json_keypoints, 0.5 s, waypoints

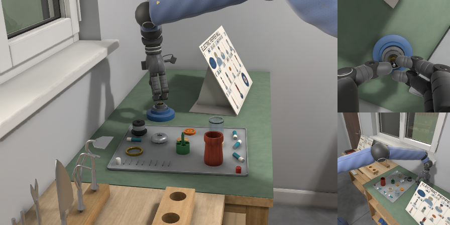R 355 -1133 74, -4 5 -100, 23 97 4, 2, tips 0 -14 159, 15 13 161, -15 8 159. Base. Camera 1051 274 647, -43 -82 -37, -88 48 -3
{"arm": {"points": [359.8, -1139.3, 193.4, 352.7, -1143.6, 73.2, 357.8, -1122.2, 74.2], "thumb": [0.0, -14.4, 158.6], "index": [15.2, 12.6, 160.5], "middle": [-15.2, 7.6, 158.8]}, "base": [0.0, 0.0, 0.000]}

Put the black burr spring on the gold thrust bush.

{"arm": {"points": [360.3, -1138.7, 185.3, 353.6, -1142.2, 65.1, 358.2, -1122.8, 65.9], "thumb": [0.0, -12.0, 156.8], "index": [15.2, 8.9, 158.6], "middle": [-15.2, 8.2, 158.6]}}
